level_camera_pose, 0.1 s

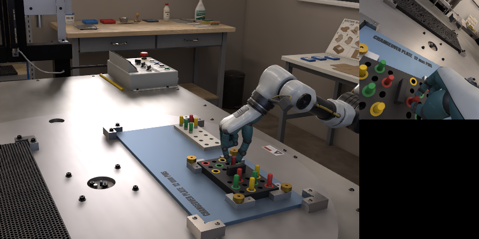R 157 473 1065, 0 100 0, -98 0 -19, 2, tips 15 35 125, 16 60 125, 7 45 64, -10 42 56, -22 42 51. Base. Camera 533, 1 33 94, 100 -4 0
R539618516500600500402500481002t500500500i500500500m500500500r500500500l500500500 B500500500

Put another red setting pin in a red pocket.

R539618516500600500402500481009t500495500i500505500l501500500
